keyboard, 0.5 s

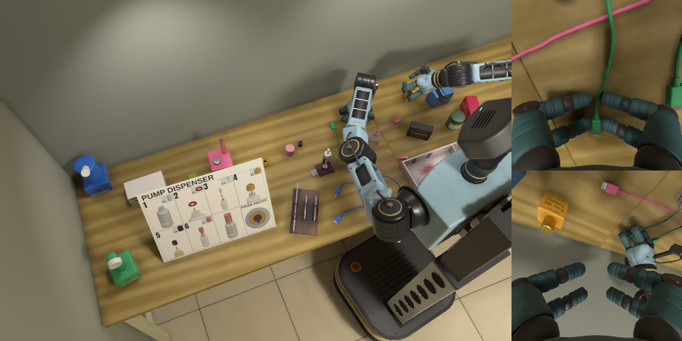R 499 1296 1007, -46 77 45, -68 2 -73, 24, tips 19 -20 109, 19 20 109, -19 20 109, -19 -20 109. L 341 1478 979, 0 100 -5, -99 0 -10, 10, tips 19 13 109, 19 -13 109, -19 -14 109, -19 13 109. Base. Camera 1472, -3 89 46, 100 3 0

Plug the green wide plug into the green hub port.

L> x10 thumb 0 -8 0 index 0 7 0 middle 0 -3 0 ring 0 2 0
